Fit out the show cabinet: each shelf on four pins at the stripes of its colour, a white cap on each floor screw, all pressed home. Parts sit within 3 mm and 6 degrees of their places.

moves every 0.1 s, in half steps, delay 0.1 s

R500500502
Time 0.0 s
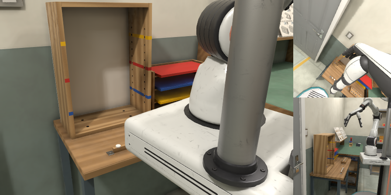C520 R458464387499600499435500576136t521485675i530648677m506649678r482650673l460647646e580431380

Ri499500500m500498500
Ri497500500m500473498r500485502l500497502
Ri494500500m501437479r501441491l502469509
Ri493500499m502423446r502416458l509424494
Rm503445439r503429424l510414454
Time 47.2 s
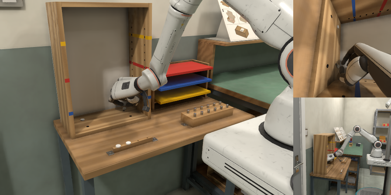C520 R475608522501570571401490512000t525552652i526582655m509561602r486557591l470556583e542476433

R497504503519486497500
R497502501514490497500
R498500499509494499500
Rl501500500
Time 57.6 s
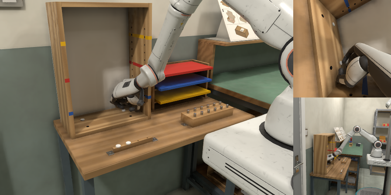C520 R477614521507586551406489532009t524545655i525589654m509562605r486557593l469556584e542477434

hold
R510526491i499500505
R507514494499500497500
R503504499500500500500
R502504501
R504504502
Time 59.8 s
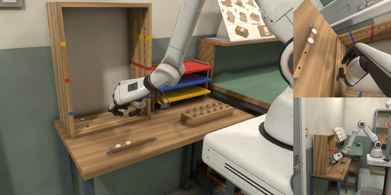C520 R479604480486583554401490489006t525547655i525587657m508562605r486557593l469556584e550458419

R513504399494470499500
R515506400492468499500
R514510410492468499500
R513514425494470498500
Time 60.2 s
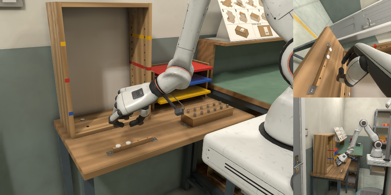C520 R481605458475585547406491467006t525547655i525587657m508562605r486557593l469556584e551455415

R511520450496474498500
R507522473496480498500
R504518491
R502514496497496501500
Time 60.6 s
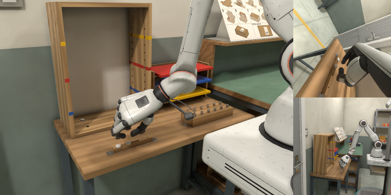C520 R482609446468586540414492450006t525547655i525587657m508562605r486557593l469556584e550456417

R501508498
R502502501
R502500501
hold
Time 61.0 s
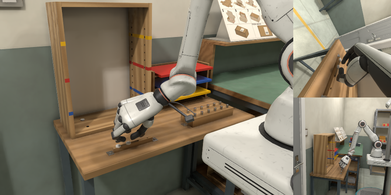C520 R482611445467586539415491448006t525547655i525587657m508562605r486557593l469556584e549458419

hold
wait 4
R505500498
R508504497
R505506498
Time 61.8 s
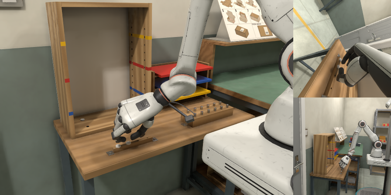C520 R482611445467586539415491449006t525547655i525587657m508562605r486557593l469556584e549458419

R503506499
R500508500
R502508501
R503506499
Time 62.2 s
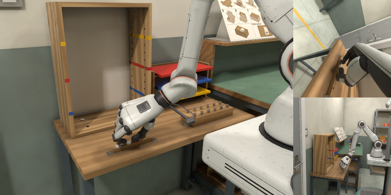C520 R483613445468586539415491449006t525547655i525587657m508562605r486557593l469556584e548459420

R503504499
hold
hold
hold
R501496498
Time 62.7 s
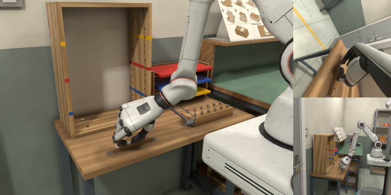C520 R483614445468586539415491449006t524547654i525587657m508562605r486557593l469556584e548460421

hold
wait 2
Rt500504500i500494500
hold
Rt500504500i501494499
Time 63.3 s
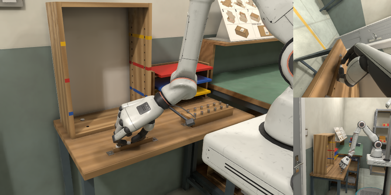C520 R483614445468586539415491449005t525548655i525586657m509562605r486557593l469556584e548460420

Rt500503500i501494499
Rt500499500i500498499
Rt500500499m500500498r499500499l501500499
R502500501i500498498m500500497r499500497l501500498
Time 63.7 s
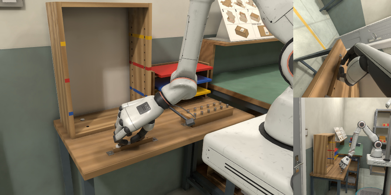C520 R483614445467586539415491449000t524550655i526581658m509561605r486557593l469556584e548460420

Rt500502499i500497499m500500496l501500497
Rr500501497
Rm500500498l500500498
hold
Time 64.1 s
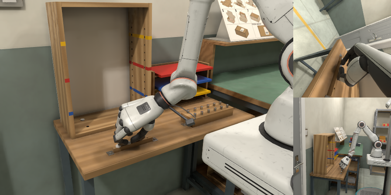C520 R483614445467586539415491449000t524550655i526581657m509562601r486557590l470556581e548460421

R502498501r500500499
R502496501
R503494499
R503490499
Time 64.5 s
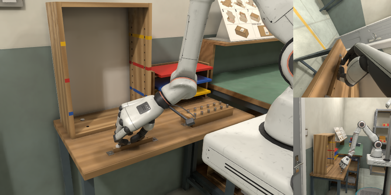C520 R483613445468586539415491449000t524551654i526580657m509562600r486558589l469556580e548460420

R502482501
R499474502501496498500
R499480502t500503500i500497500m500500506r500499505l501499504
R499492502500498500500t500504500i500495500
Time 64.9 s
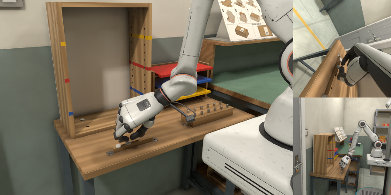C520 R483610445468586539415492448000t524551654i526579656m509561600r486558589l469556580e550457418

Rt500504500r500500504
R503498499t500504500i500497500m500501501
Rt500504501
R503498499
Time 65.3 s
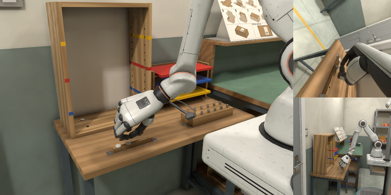C520 R482609445467586538416492447000t524556654i526575657m509561605r486557594l470555584e551457418

Rt500500499i500498499
R500498500500502500500t500498499i500500499
R500496500500504500500t500494499i499505499
R500500500t500492500i499510499
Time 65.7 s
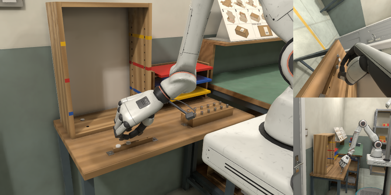C520 R482609445468586539415492448000t524556654i526576657m509562605r486557594l470555584e550457418

R500508500t500492500i499510500
R500508500
R501504498
hold
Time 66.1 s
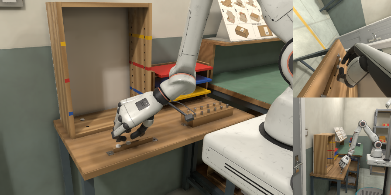C520 R482611446468587539415492448005t524548654i525586657m509562605r486557594l470555584e550457418

hold
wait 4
R504502500499502502500
R507504499
R507506499
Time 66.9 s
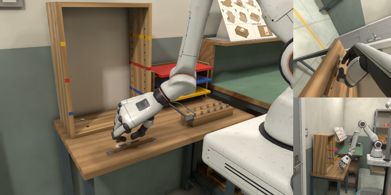C520 R482611445468586539414491449006t524547654i525586657m509562605r486557594l470555584e549458419

R504506500502500501500
R502508501
R503510499
R501508498
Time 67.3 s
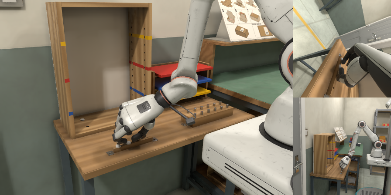C520 R483613445468586539414491449006t524547654i525586657m509562605r486557594l470555584e548459420

R501504498
hold
R502500501
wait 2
Rt501500501
R500498500
hold
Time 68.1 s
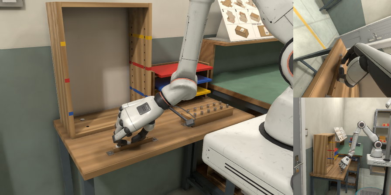C520 R483614445468586539414491449006t524547654i525586657m509562605r486557594l470555584e548460421

Rt500500501
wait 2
Rt500505500i501495500
Ri500495500
Ri500495500
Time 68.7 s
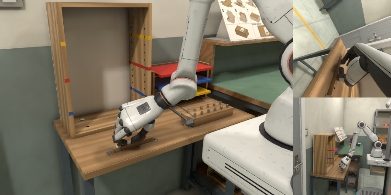C520 R483614445468586539414491449002t525550655i526584657m509562605r486557594l470555584e548460421

Rt500499500i500498500
Ri500498498m500500499r500500499l500501499
Rt500500499m500500497r500500497l500501498
Ri500498499m500500496r500501496l500501497
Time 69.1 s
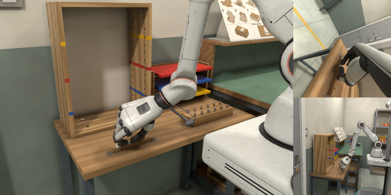C520 R482614445468586539414491449001t525550654i526582657m509562605r486557593l470555584e548460421

hold
hold
hold
hold
R502498501m500500499r500500499l501500499
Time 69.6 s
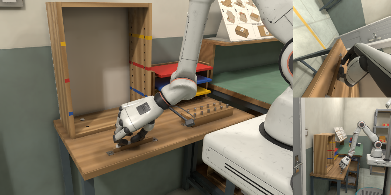C520 R482614445468586539414491449001t525550654i526582657m509562601r486558590l469556581e548460421

hold
R502496501
Rt500502500m500500499
R503496499
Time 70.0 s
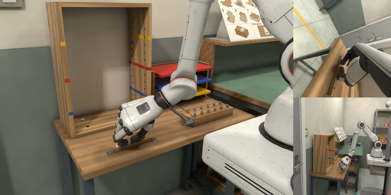C520 R482614446468586539414491449000t525550654i526582657m509562600r486558589l470556580e548460421

R501494498
R500494500
R502492501
R502488501
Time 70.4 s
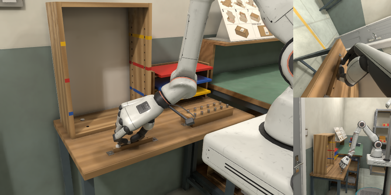C520 R482613446468586539414491449000t525550655i526582657m509562600r486558589l470556580e548460420

R500478500500496500500
R497472503500492500500
R484474513498484499500
R468480523498476499500
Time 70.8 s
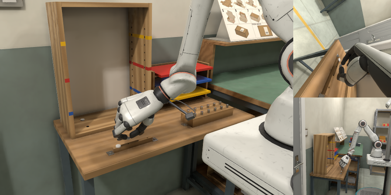C520 R481608446466586538417491445000t525550655i526582657m509562600r486558589l470556580e550457418

R449486539499470497500
R429488548501468498500
R418492554502468496500
R415494557502468496500
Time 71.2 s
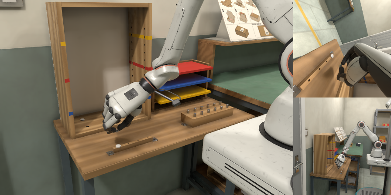C520 R468606454460587530431493428000t525550655i526582657m509562600r486558589l470556580e548460422

R416494558502470496500
R420494559503472497500
R427494564503472499500
R437496565501472503500
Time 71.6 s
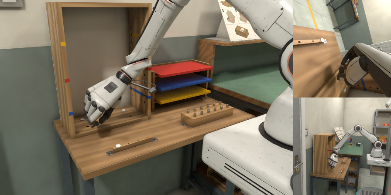C520 R449605467457588521450496414000t525550655i526582657m509562600r486558589l470556580e540473429

R451500558498476506500
R461504546497480507500
R473510532497484507500
R484514517495488507500
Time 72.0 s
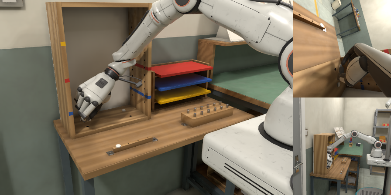C520 R439606477452587511467493406000t525550655i526582657m509562600r486558589l470556580e533492437

R493512506498494506500
R499510502501498503500
R502504501
R503502499
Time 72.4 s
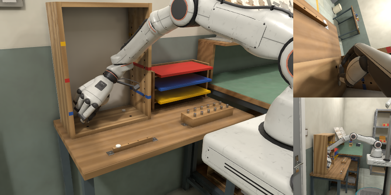C520 R437609479450586507471491405000t525550655i526582657m509562600r486558589l470556580e532501440

hold
hold
hold
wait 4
R500506500
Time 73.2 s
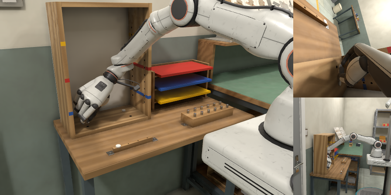C520 R437609479450586507471491405000t525550655i526582657m509562600r486558589l470556580e532501440

R499514502
R502516501
R503510499
R503506499
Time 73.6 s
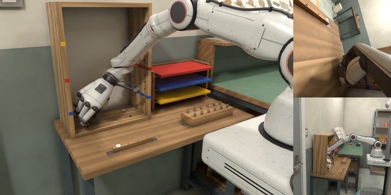C520 R437612479450586507471491405000t525550655i526582657m509562600r486558589l470556580e532504440

R503502499
R503502499
R503504499
R503504499
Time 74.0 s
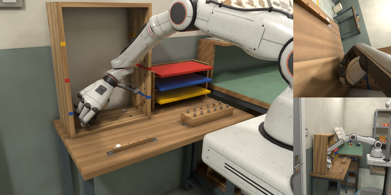C520 R437613479450586507471491405000t524550655i526582657m509562600r486558589l470556580e531504441

hold
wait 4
R501500498
R503496499
R503494499
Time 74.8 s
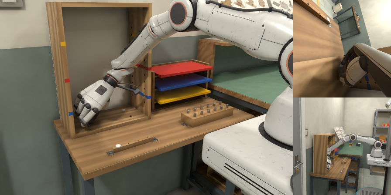C520 R437613479450586507471491405000t524550655i526582657m509562600r486558589l470556580e531504441

R502492501
R500488500i500498500
R501486498
R503490499
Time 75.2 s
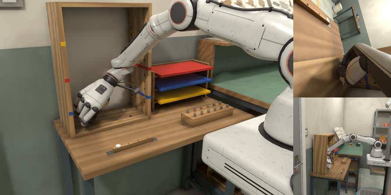C520 R437612479450586507471491405000t525552654i526580656m509562599r486558589l470556580e532504441

Rt500504500i501496500m499500506r500499505l500499504
Ri501495500
Rt500504500
Rt500504500i500497500
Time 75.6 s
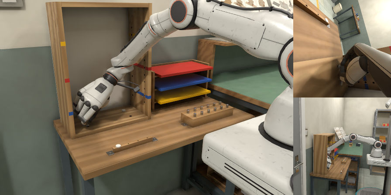C520 R437611479450586507471491405000t525555654i527577657m509561604r486557593l470555583e532503440

hold
Rt500499500i500499499
Rt500500499i500497499m500500499r500500499l500501499
Rm500500497r500501497l501501498
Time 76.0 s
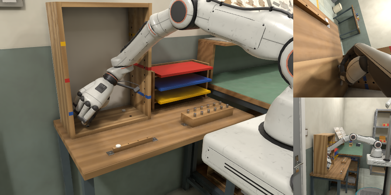C520 R437611479450586507471491405000t525557655i527576657m509561605r486557594l470555584e532503440

Rm500500496r500501496l501501497
Rm500501497
Rr500500498l500500498
Rm500500499
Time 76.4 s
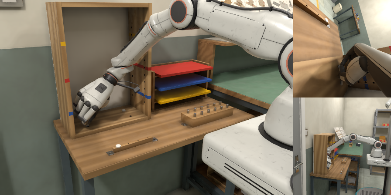C520 R437611479450586507471491405000t524556654i527574657m509562601r486557590l470556581e532503440

R503496499i501499499
R503494499
R502490501
R502490501t500499500i500502500m500500501r499500501l500500501
R500490500t500495500i499508500m500500503r499500503l500500502
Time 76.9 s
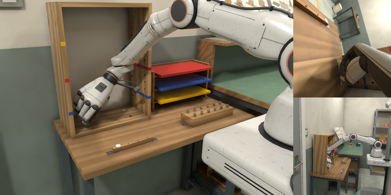C520 R437610479450586507471491405000t524556654i527574657m509562600r486557589l470556580e532502440

R500494500t500492501i499511500l501499503
R499496502t500493500i498510500m500500503r500500503l500500503
Rm500500503r500500502l500500502
Rt500498500l500500501
